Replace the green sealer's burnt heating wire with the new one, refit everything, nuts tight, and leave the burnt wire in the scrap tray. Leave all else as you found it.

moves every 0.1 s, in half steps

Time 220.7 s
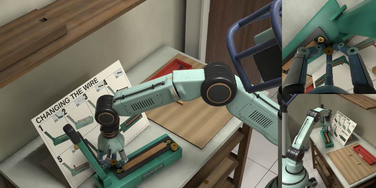C541 R464779477500600499415500553023t500480646i517509646m484511647e547690476

R502498499500416500500
R502502499500398500500
R500502500501392502500
R498500501501388502500i501500500m498500500
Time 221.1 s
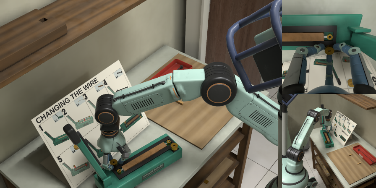C541 R464778477500600499400500490029t500478646i519511646m481512646e547690476

R499500498503390501500t500499500i501501500
R499500498502392499500i501501500
R500500500500390500500t500498500
R500500500500392500500m499500500
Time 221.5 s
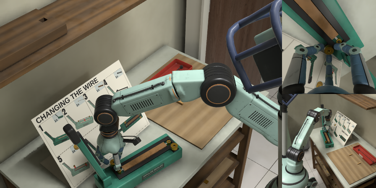C541 R464778477501600500440500420031t500477646i520512646m480512646e547691475

R500500500501390502500
R500500500501390502500i501500500
R500498500501390502500t500500501
R500500500500390500500
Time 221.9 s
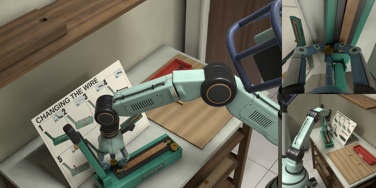C541 R464778477500600500528500404032t500475646i521512646m479510646e547691475

R502500499500388500500
R501502497503392501500m499503501
R500500500501406502500
R500500500500426500500
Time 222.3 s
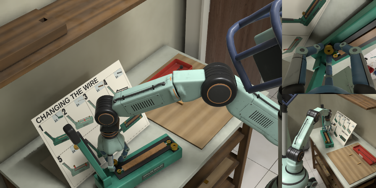C541 R464778477500600501587500451033t500475647i521512646m479512647e547690475

R500500500500456500500
hold
hold
hold
R500502500t500506500i496498500m505497500
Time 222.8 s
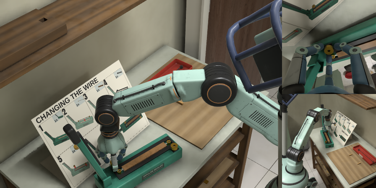C541 R464778477500600500595500469033t500475647i521512646m479512647e547690475

R500506500
Rt500506500m505497500
R501502502500504500500t500501499i496498500m505497499
R501500502500522500500t500502499i499500500m502499499
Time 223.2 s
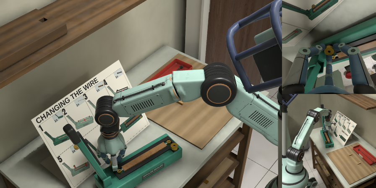C541 R464779477500600500595500469025t500480647i518510646m482510647e547690475

R500500500500544500500t500508497i493496497m509495496
R500500500500572500500t500515494i486492492m516490491
R500500500500596500500t500518491i481489488m521486487
R501500502499608498500i481490489
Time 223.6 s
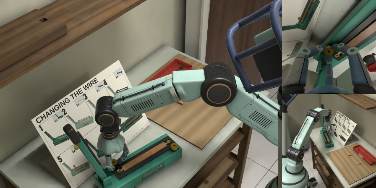C541 R464779477500600501567501426021t500482646i517509646m485510646e547690475

R501500502499610498500t500516492m519486488
R500500500499610498500
R500500500500610500500t500513494i484492492m515487490
R500500500500612500500t500515493i482491491m517486489
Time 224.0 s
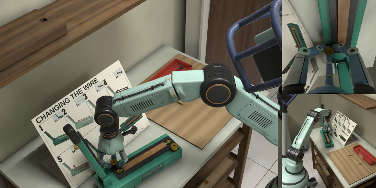C541 R464779477501600500501500400020t500482646i516509646m485510646e547691475

R500498500499606498500t500516492i481491489m518485487
R500500500499584498500m518485488
R500500500500564500500
R500498500500554500500t500513494i484492492m515487491
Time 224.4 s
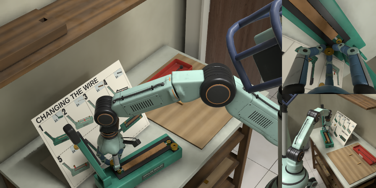C541 R464779477501600500432501427020t500482646i516509646m485510646e546691475

R500498500498552501500t500511495i487494493m512488492
R500500500498552501500
R500500500500552500500
R500500500499552498500
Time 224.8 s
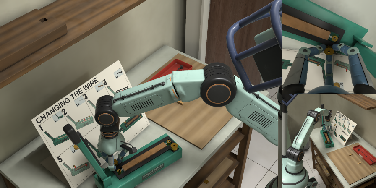C541 R464779477500600500409500458021t500482646i517509646m485510646e547691475

R500500500499552498500
R500500500500552500500
R500498500500552500500
R500498500500554500500
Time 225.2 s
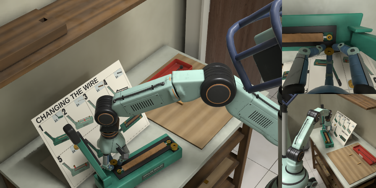C541 R464779477501600500400501497021t500482646i517508646m485510646e547691475

R500500500500552500500i485495494m511487493
R500500500498554501500t500513494i483495492m513486491
R500500500498554501500t500515493i481494490m514485490
R500500500500554500500t500516492i479493488m516484488
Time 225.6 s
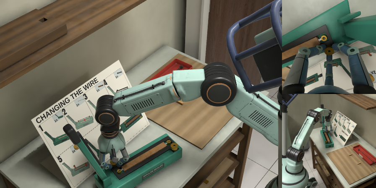C541 R464779477500600499405500531021t500482646i517508646m485510646e547691476

R500498500500550500500
R500498500500530500500i479494489m516484489
hold
R500498500500502500500
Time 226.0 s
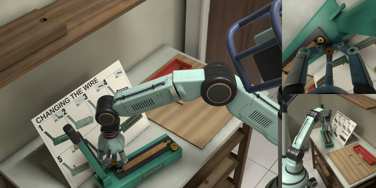C541 R464779477500600499417500556020t500482646i517508646m485510646e547690476

hold
hold
Ri478495489m515483489
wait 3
Rt500508496i489497495m508492495
Rt500501500i499500500m501500500
Rt500498500i502501500m498501500
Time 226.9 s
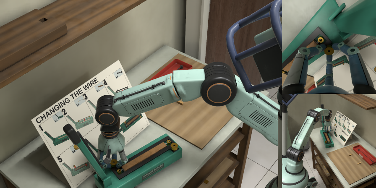C541 R464779477500600499417500556023t500481647i519508646m485511646e547690476

R500498500t500496500i503502500m496501500
Rt500494500i504504500m494502500
Rt500494500i504504500m494502500
Rt500497500i502503500
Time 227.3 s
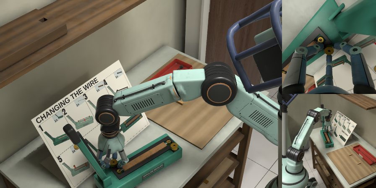C541 R464779477500600499418500557034t500475647i523512646m479513646e547690476

hold
R500494500t500499500
R500482500
R509466503500496500500
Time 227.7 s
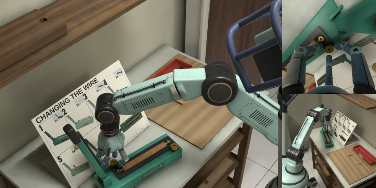C541 R464777477500600499418500557036t500474647i523513646m477513646e547690475

R524456508500488500500
R551456516500476500500
R580470527500462500500
R599484533500452500500
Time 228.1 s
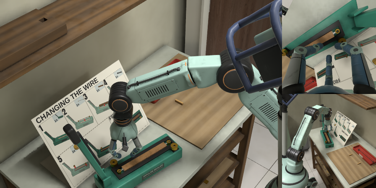C541 R478769482499600499407500537036t500474647i523513646m477513646e558680477

R603492533502450499500
R604498535502448499500
R604500535501448497500
R603502533501450497500
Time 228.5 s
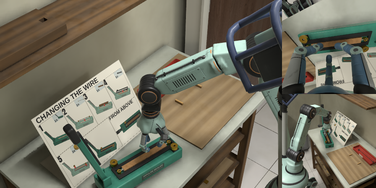C541 R501768489500600499400500499036t500474647i523513646m477513646e576668480

R600504532502450499500
R585508528502458499500
R564512520501470497500
R538514514501482497500
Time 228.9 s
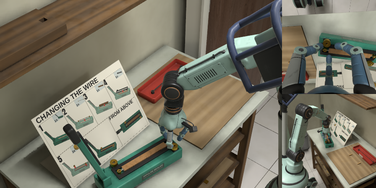C541 R517770493500600499404500472036t500474647i523513646m477513646e589662480

R514510507
R503504501
R499502498
R499502498500498500500
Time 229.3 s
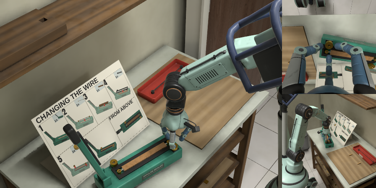C541 R519771494500600500405500469036t500474647i523513646m477513646e590662480

hold
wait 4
R500502500
hold
hold
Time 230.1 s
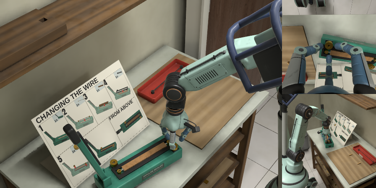C541 R519772494500600500405500469036t500474647i523513646m477513646e590662480

hold
R500506500
R502514499
R502522499
R502528499
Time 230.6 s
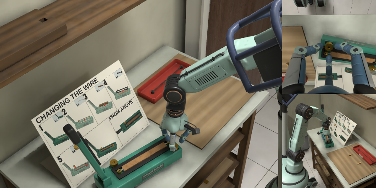C541 R519774494500600500405500469036t500474647i523513646m477513646e588663480

R502524499
R500516500
R500508500
hold
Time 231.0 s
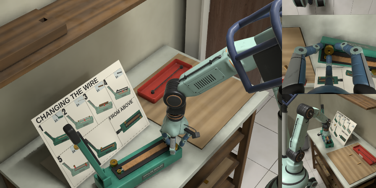C541 R519778494500600499405500469036t500474647i523513646m477513646e586663481

hold
hold
R500502500500502500500t500505500i496499500m504498500
R500504500
R500504500t500505500i496498500m504498500
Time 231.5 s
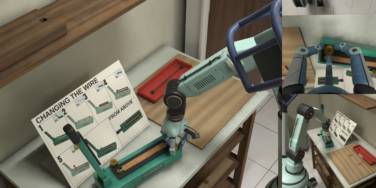C541 R519779494500600500405500469029t500478647i520512646m480512646e586664481

R500502500500502500500t500505500i497498500m504498500
R500500500500514500500t500505500i497498500m504498500
R500500500500534500500t500501500i497498500m501499500
R500500500500566500500t500501499i501500500
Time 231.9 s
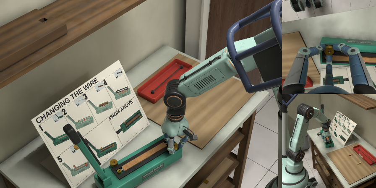C541 R519779494500600500402500482024t500481647i518510647m482511647e586664481

R500500500499594498500t500507497i493496497m508495496
R500500500497606499500t500514494i485492492m516491492
R500500500498606501500t500517492i480490489m520487488
R500500500500580500500t500514493i482494491m515487490
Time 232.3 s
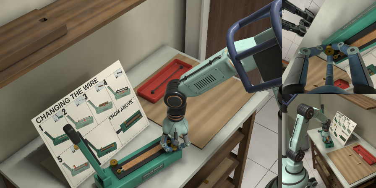C541 R519779494500600499419500559021t500483646i518506646m486512646e586664481

R498500501500552500500t500511495i484498493m511488493
R498500501500546500500m510487493
R500500500500550500500t500512494i481498492m512486492
R500500500500552500500t500514493i479497490m514485490
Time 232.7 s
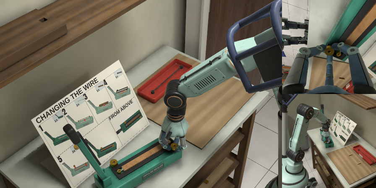C541 R519779494500600499446500584021t500483646i518507646m485511646e586664481

R500500500500552500500t500516492i477496489m516484489
R500500500500552500500
R499500503500552500500
R499500503500554500500m515484489
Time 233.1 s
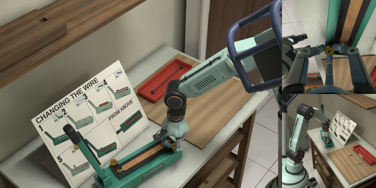C541 R519779494500600500477500597020t500483646i517509646m485511646e586663481

R500500500500554500500
R500500500500554500500
R501500502498554501500
R501500502498552501500
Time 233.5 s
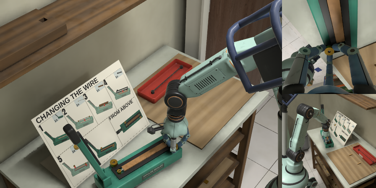C541 R519779494499600500522501597020t500483646i517509646m486511646e587663481

R501498502500552500500
R500498500500554500500m514483490
R501500502500554500500
R501500502500554500500
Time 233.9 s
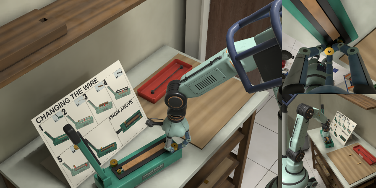C541 R519779494499600500558501581020t500482646i517508646m486511646e587663480

R501500502499550498500
R501500502500532500500i477497489m513482490
hold
hold
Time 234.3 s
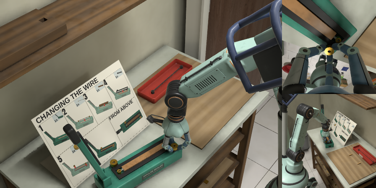C541 R519779494499600500572501569021t500482646i518507646m486511646e587663480

Rt501516492i476498488
Rt501512494i483495492m512490493
Rt500504498i493499498m503495498
Rt500499500i501501500m499500500
Rt500497500i502502500m497501500
R498500501t500496500i504504500m495502500
Rt500495499i504505500m493502500
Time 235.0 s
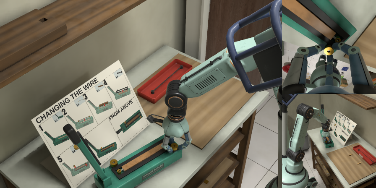C541 R519779494499600500572501569026t500478647i520508646m484512646e587663480

Rt500495500i502504501m495501501
Rt500498500
R500498500
R500488500i500501500m499500500
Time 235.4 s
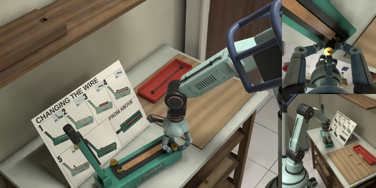C541 R519779494499600500573500569035t500474646i523512647m478514647e587663480

R499476498500498500500
R489462495500480500500
R476456492500458500500
R458466487500432500500
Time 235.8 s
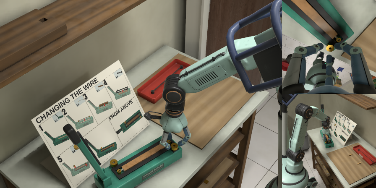C541 R516772493499600500561501579036t500474646i522513647m478514647e589662480

R442480481502408499500
R435490478502398499500
R436494480500396500500
R439498480500398500500
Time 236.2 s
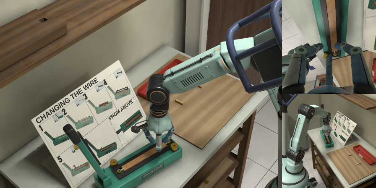C541 R503768489500600500492500600036t500474646i522513647m478514647e580666480

R436500480500398500500
R436500480500398500500
R436500480499396503500
R438502479499398503500
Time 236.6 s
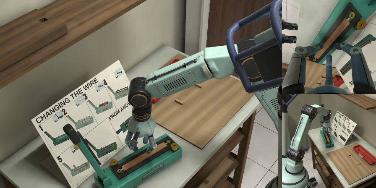C541 R491768485500600500431500573036t500474646i522513647m478513647e569672479

R438502479500398500500
R435502478500396500500
R436504480501398502500
R439506480499400503500
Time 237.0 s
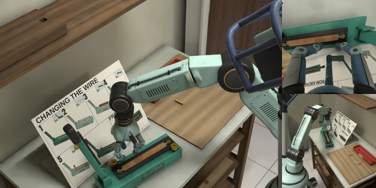C541 R475769480501600500400501494036t500474646i523513647m478513647e557680477

R444508480499406503500
R454510485501424502500
R470512491501450502500
R485510495500474500500
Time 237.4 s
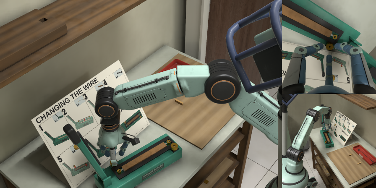C541 R466770477501600500417501445036t500474646i523513647m478513647e549688475

R496506498
R500504500
hold
hold
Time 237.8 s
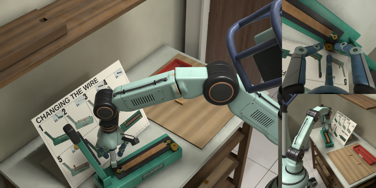C541 R465772477501600500421501439036t500474646i523513647m478513647e548689475

hold
hold
R498506501
R498514504
R498522504
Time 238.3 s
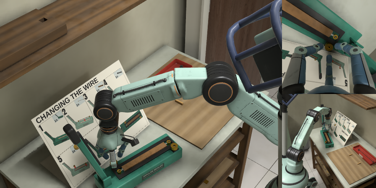C541 R464774477501600500421501439036t500474646i523513647m478513647e548689475

R499528503
R501524502
R500518500
hold
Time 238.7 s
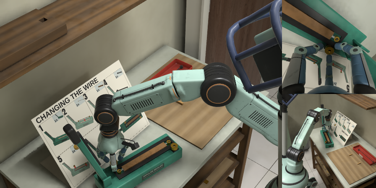C541 R464778477501600500421501439036t500474646i523513647m478513647e547691475

hold
hold
R500502500t500504500i496497500m504497500
R500504500
R500504500t500504500i495497500m504497500
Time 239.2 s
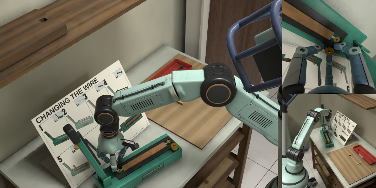C541 R464779477501600500421501439030t500477646i520511647m480512647e547691475

R500502500500504500500t500504500i495498500m504497500
R500500500500522500500t500504500i495498500m504497500
R500500500500540500500t500504500i499500500m501500500
R500500500500548500500t500501500i498499499m502499499
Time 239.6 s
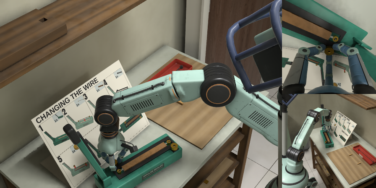C541 R464779477501600500414501448024t500481647i517510648m483510647e547691475

R500500500500548500500t500506497i490495495m509494495
R498500501500548500500t500512494i482491490m517489491
R498500501500550500500t500516492i477489487m521486487
R500500500500550500500i476492487m519485488
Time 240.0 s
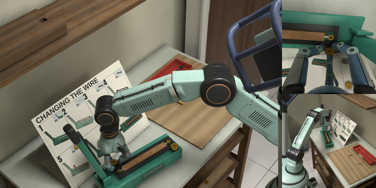C541 R464779477501600500401501488021t500482646i518505646m485511646e546691475

R500498500498546501500t500512494i478496490m514486491
R500498500498528501500t500514493i476497489m515484489
R501498502500510500500i475498488m516482488
Ri474498488
